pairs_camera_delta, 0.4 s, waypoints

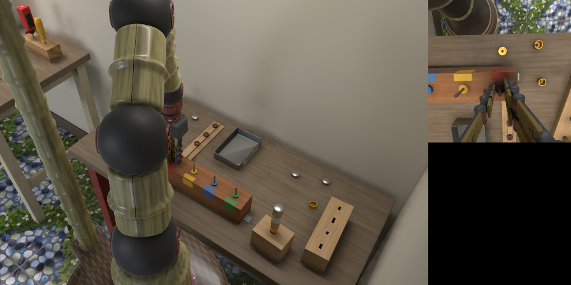R -129 47 1299, -1 70 72, -82 -41 39, 19. Camera 1871, 1 -70 -72

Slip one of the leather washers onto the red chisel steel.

position x=+0 y=+0 z=+1 rotation rx=-0.1 ry=+0.0 rz=+0.0 grip=+13
